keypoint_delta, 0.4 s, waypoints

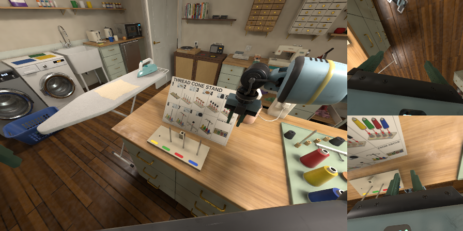R 264 364 360, 1 100 -1, 85 -1 -52, 29. L -415 254 94, 1 100 0, -86 1 -51, 110. Base. Camera 565, 0 67 74, 100 0 0

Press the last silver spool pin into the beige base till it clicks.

R649506502502500498502499499 L500500500
